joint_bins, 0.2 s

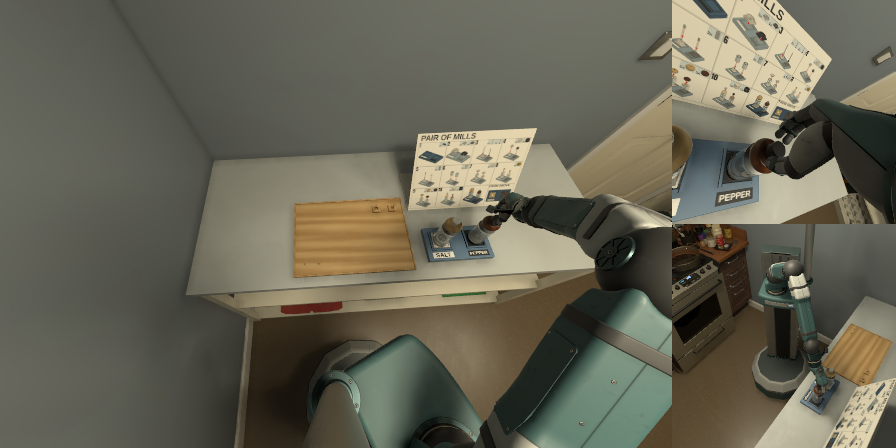R joints -30 48 92 3 -3, 615 340 184, 2 -2 -100, 84 54 1, 31, tips 15 23 124, 24 69 125, 7 70 125. Torso joints 772. Base. Head 62 62. Camera -29 230 885, 22 42 -88, 88 -47 0

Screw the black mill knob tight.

124 126 135 113 59 79 128 129 128 128 127 128 128 128 128 128 128 128 128 128 128
